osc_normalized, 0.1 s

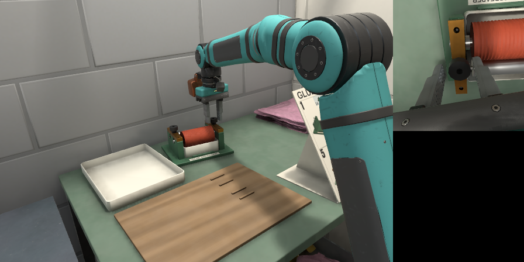R 803 -259 915, 0 0 -100, 16 99 0, 40. Base. Camera 59 404 1256, 74 -57 -36, -64 -77 -8

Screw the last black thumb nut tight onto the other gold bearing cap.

[0.000, 0.000, 0.000, 0.000, 0.000, 0.000, 0.27, 0.000, 0.000, 0.000]
